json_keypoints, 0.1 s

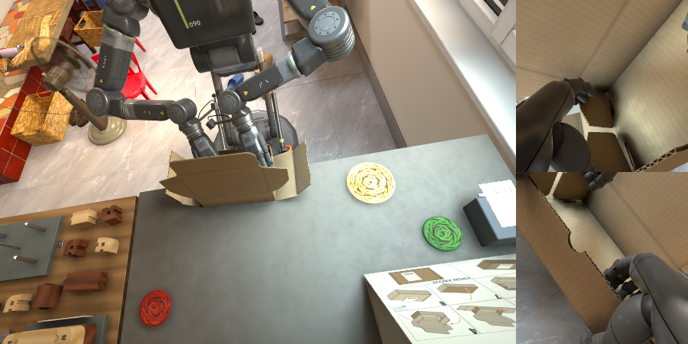R 437 -63 13, 10 4 -99, 93 36 11, 63, tips 15 9 124, 21 85 125, 3 88 125, -12 80 122, -27 82 109. L 481 100 55, 6 36 -93, -100 4 -5, 96, tips 14 24 116, 21 -118 116, 4 -118 118, -13 -122 113, -28 -114 95. Base. Camera 920 167 802, -48 -11 -87, 10 98 -17
{"right": {"points": [424.6, -67.4, 131.8, 398.7, -77.9, 8.0, 475.4, -47.9, 17.1], "thumb": [15.3, 8.9, 124.2], "index": [20.6, 85.2, 125.1], "middle": [3.4, 88.3, 125.0], "ring": [-12.3, 79.9, 121.8], "little": [-27.4, 82.0, 109.0]}, "left": {"points": [473.4, 56.6, 166.6, 423.1, 102.3, 52.0, 538.9, 97.2, 57.9], "thumb": [13.7, 24.3, 115.6], "index": [20.8, -117.7, 116.4], "middle": [3.6, -118.1, 117.8], "ring": [-13.1, -122.0, 113.2], "little": [-27.7, -113.7, 95.4]}, "base": [0.0, 0.0, 0.000]}

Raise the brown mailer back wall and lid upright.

{"right": {"points": [425.3, -67.6, 125.8, 392.8, -80.5, 2.4, 476.9, -47.7, 10.0], "thumb": [15.3, 4.5, 124.2], "index": [20.6, 89.7, 125.1], "middle": [4.4, 89.3, 125.0], "ring": [-12.3, 89.8, 121.8], "little": [-27.4, 91.3, 108.5]}, "left": {"points": [474.1, 57.1, 158.8, 421.3, 102.8, 45.5, 536.5, 97.6, 48.4], "thumb": [14.8, 23.5, 116.5], "middle": [3.6, -117.9, 118.0], "ring": [-6.7, -106.1, 119.3], "little": [-28.1, -115.0, 93.7]}, "base": [0.1, 0.1, 0.000]}
